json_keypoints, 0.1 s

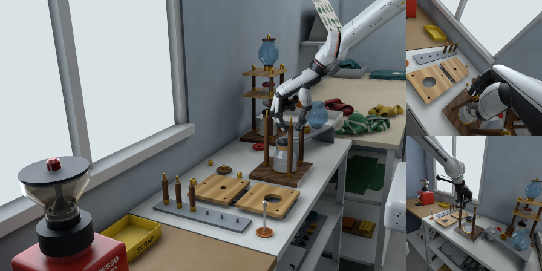R 513 -104 209, 0 -1 -100, 95 31 0, 23, tips 21 45 177, 34 88 179, 9 88 178, -14 57 94, -30 56 84. Base. Camera 121 1099 593, 50 -81 -31, -86 -51 -5
{"arm": {"points": [513.1, -102.7, 328.6, 493.2, -111.0, 208.7, 533.5, -97.6, 208.6], "thumb": [20.8, 44.5, 176.8], "index": [34.2, 88.4, 178.6], "middle": [9.0, 88.2, 178.2], "ring": [-13.9, 57.1, 93.7], "little": [-30.2, 55.6, 84.4]}, "base": [0.0, 0.0, 0.000]}

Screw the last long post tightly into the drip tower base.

{"arm": {"points": [513.7, -104.1, 328.1, 496.9, -117.7, 208.2, 530.7, -92.2, 208.1], "thumb": [21.0, 43.9, 176.8], "index": [34.1, 88.8, 178.6], "middle": [8.8, 88.5, 178.1], "ring": [-14.0, 57.2, 93.8], "little": [-30.3, 56.2, 83.7]}}
